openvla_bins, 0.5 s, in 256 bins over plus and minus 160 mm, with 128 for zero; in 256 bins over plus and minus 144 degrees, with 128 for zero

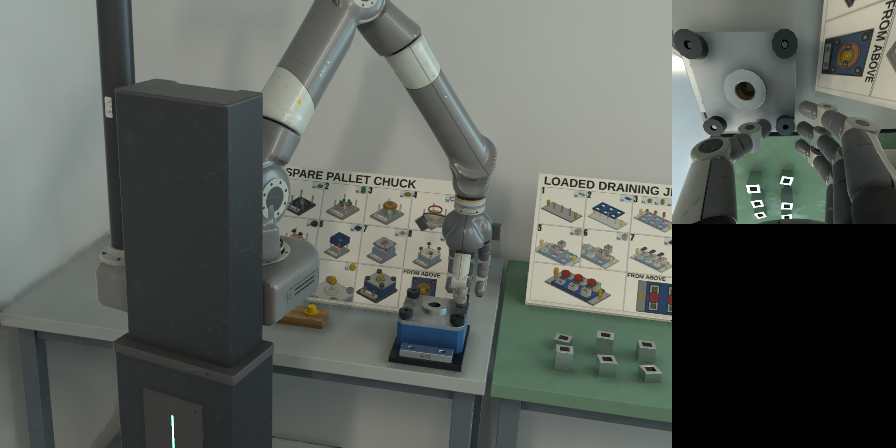R 258 135 1779, -1 93 37, 29 -35 89, 34, tips 0 -29 176, 30 27 178, 0 28 178, -30 28 178. Base. Camera 1575, 3 -94 -34

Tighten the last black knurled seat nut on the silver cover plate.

129 130 129 128 124 126 57 128 128 128 128 128 128 128 128 128 128 128 128 128 128 128
